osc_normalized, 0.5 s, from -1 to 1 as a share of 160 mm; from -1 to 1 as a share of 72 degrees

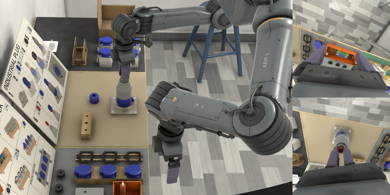R 327 -202 160, 0 0 -100, -16 99 0, 19. L 290 290 212, 0 0 -100, 0 100 0, 94. Base. Camera 573 1152 1271, -18 -73 -66, -98 21 3

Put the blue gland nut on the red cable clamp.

[0.000, 0.000, 0.018, 0.000, 0.000, 0.000, 0.39, 0.000, 0.000, 0.000, 0.000, 0.000, 0.000, -1.00, 0.000, 0.000, 0.000]
